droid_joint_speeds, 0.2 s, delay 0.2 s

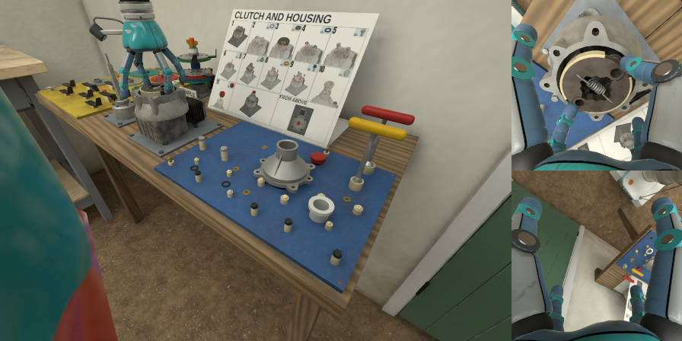R joints 121 70 -78 96 127 -109 -32, 383 -249 1301, 0 0 -100, 0 100 0, 126, tips 0 -73 123, 72 0 123, 0 72 123, -72 0 123. L joints 64 105 -92 97 -76 59 99, 329 610 931, 0 1 -100, -15 99 1, 66, tips 0 40 123, 76 0 121, 0 -40 123, -76 0 121. Torso joints 483. Base. Head 47 37. Camera 135 63 1090, 54 58 -61, 73 -68 0

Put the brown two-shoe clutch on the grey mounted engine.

[0.00, 0.00, 0.00, 0.00, 0.00, 0.00, 0.00, 0.00, 0.000, 0.000, 0.000, 0.000, 0.000, 0.000, 0.000, 0.000, 0.000, 0.000, 0.000, 0.000, 0.01, -0.02, 0.00, -0.01, -0.03, 0.03, 0.02, 0.35, 0.000, 0.006, -0.001, 0.000, 0.000, 0.000, 0.000, -0.011, -0.001, 0.000, 0.000, 0.000, 0.000, 0.000, 0.000, 0.00, 0.00, 0.00]
